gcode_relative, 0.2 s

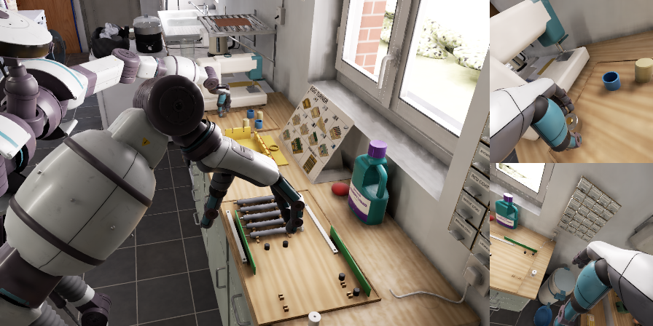R 621 -424 480, 0 0 -100, 100 0 0, 119, tips 21 -14 152, 30 130 154, 6 130 155. L 566 1022 38, 0 0 -100, -39 -92 0, 54, tips 21 -21 153, 30 -95 154, 6 -95 155. Base. Camera 587 -963 922, 4 85 -52, 100 -4 1

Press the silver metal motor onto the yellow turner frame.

T2 G91 G1 X-0.1 Y0.1 Z-0.5 A0.0 B0.0 C0.0 S54.1
